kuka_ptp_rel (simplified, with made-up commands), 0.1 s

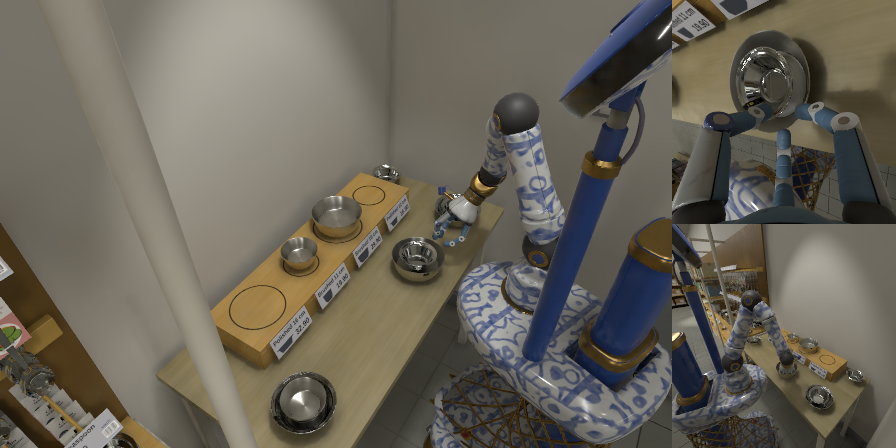R joints -16 22 -42 140 -113 -54 -155, 375 22 109, 18 53 -83, -22 -80 -56, 30, tips 0 -23 146, 20 12 146, -20 11 147. Torso joints 528. Camera -367 872 1107, 65 -41 -65, -57 -82 -5

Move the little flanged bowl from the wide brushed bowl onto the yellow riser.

PTP_REL {A1 -0.67, A2 1.19, A3 0.58, A4 0.29, A5 2.03, A6 0.44, A7 -0.97}
GRIP(29.5)
